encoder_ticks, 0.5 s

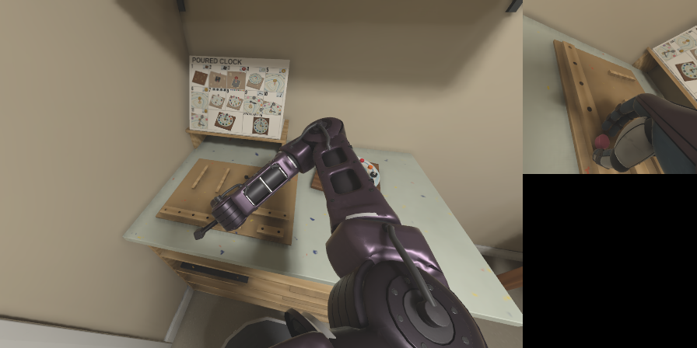R joints 93 42 -120 131 31 -78 110, 449 -112 37, 7 -1 -100, 99 -10 7, 25, tips 13 20 105, 20 58 105, 5 58 105, -8 34 55, -18 33 50. Torso joints 604. Base. Head -34 44. Camera 120 -48 530, 60 -40 -69, -56 -83 0
3106,2527,688,3534,2402,1158,3295,25,13,20,105,20,58,105,5,58,105,-8,34,55,-18,33,50,604,0,0,2048,1663,2544

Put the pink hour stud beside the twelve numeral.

3100,2527,687,3531,2397,1159,3296,14,13,26,105,20,54,105,5,53,105,-8,34,54,-18,33,50,604,0,0,2048,1663,2544
